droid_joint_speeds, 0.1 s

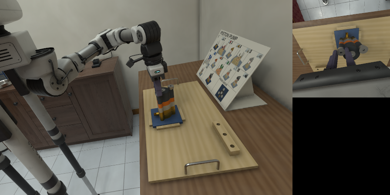R joints -41 97 77 123 78 96 112, 609 -142 178, 1 0 -100, 27 96 0, 23. Torso joints 600. Base. Camera 377 -665 504, 27 81 -52, 90 -41 -17

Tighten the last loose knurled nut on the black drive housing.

[0.00, 0.00, 0.00, 0.00, 0.00, 0.00, 0.00, 0.69, 0.000, 0.000, 0.000, 0.00]
